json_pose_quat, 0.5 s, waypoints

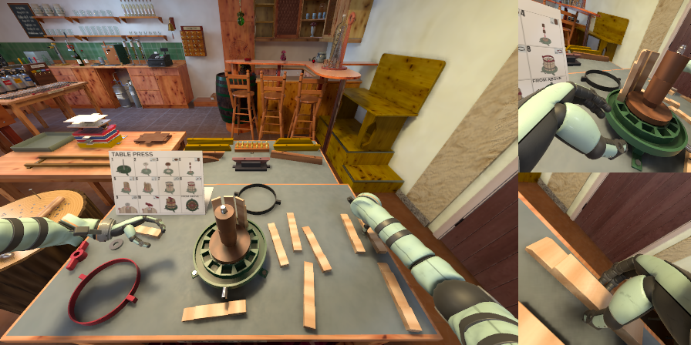R 519 -451 12, 0 0 -100, 2 -100 0, 36, tips 13 15 105, 20 63 106, 6 63 105. L 422 323 143, -35 -81 -47, -92 39 2, 42, tips 13 -12 104, 20 -67 105, 6 -67 105. Base. Head 0 32. Camera 123 0 631, 79 0 -62, 0 -100 0
{"right": {"position": [0.519, -0.451, 0.012], "rotation": [0.001, -1.000, -0.008, 0.000], "gripper": 0.036, "thumb": [0.013, 0.015, 0.105], "index": [0.020, 0.063, 0.106], "middle": [0.006, 0.063, 0.105]}, "left": {"position": [0.422, 0.323, 0.143], "rotation": [0.432, 0.476, -0.715, 0.276], "gripper": 0.042, "thumb": [0.013, -0.012, 0.104], "index": [0.020, -0.067, 0.105], "middle": [0.006, -0.067, 0.105]}, "base": [0.000, 0.000, 0.000], "head": [-0.002, 0.560]}

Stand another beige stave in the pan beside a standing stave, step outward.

{"right": {"position": [0.519, -0.450, 0.012], "rotation": [-0.001, -1.000, -0.007, 0.000], "gripper": 0.013, "thumb": [0.012, 0.017, 0.105], "index": [0.020, 0.053, 0.106], "middle": [0.006, 0.054, 0.105]}, "left": {"rotation": [0.433, 0.477, -0.714, 0.274], "gripper": 0.043, "thumb": [0.013, -0.011, 0.104]}, "head": [-0.005, 0.560]}
